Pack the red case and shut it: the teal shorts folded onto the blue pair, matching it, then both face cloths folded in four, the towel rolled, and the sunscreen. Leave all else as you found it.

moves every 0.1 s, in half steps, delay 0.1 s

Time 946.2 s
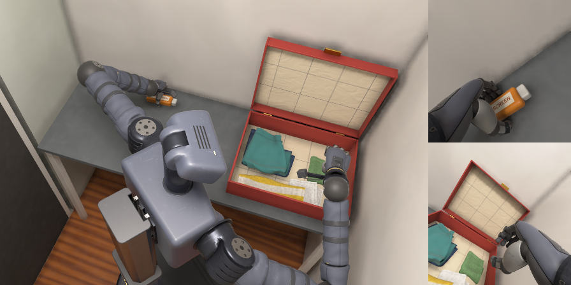C556 R616782424513590541527457586031t515524624i521569625m504570626r487571622l473572609e604790315 L464862550497600503477503403060t515489624i521414625m504414625r488414622l473415609e414759488

Li500505500m500505500r500505500l500504500
Lt499496500i500505500m500505500r500505500l500505500
Lt499496500i500505500m500505500r500505500l500505500
Li500505500m500505500r500505500l500505500
Lt500497500i500505500m500505500r500505500l500505500
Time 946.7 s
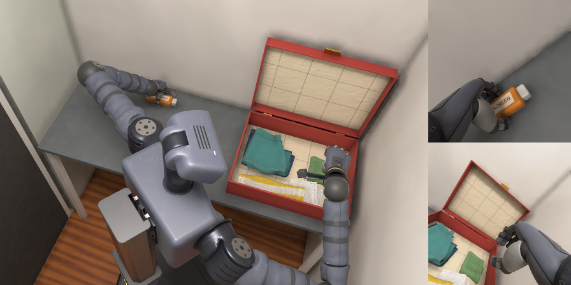C556 R616782424513590541527457586031t515524624i521569625m504570626r487571622l473572609e604790315 L464862550497600503477503403047t515483624i521422625m504422625r488421622l473422609e414759488

Lt500501500i500505500m501500500r500505500l500505500
Lt500498500i500501500m501500500r500505500l500502500
Lt501491499i500503499m500502499r500501500
Lt501483498i500505499m500504499r500501500
Lt501483497i500507499r500502499
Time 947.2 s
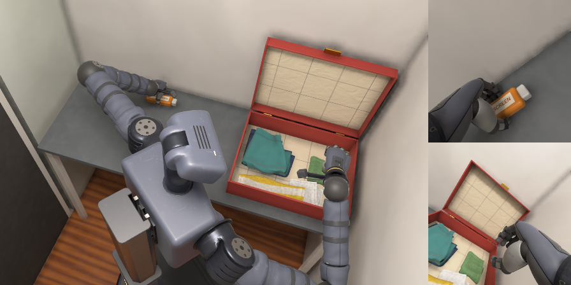C556 R616782424513590541527457586031t515524624i521569625m504570626r487571622l473572609e604790315 L464862550497600503477503403044t515483624i521424625m504424625r487424622l472426609e414759488

Lt500484497i499508499m500505499l500501500
Li499509499
Lr500502500
Li500509499
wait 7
Lt498485497
hold
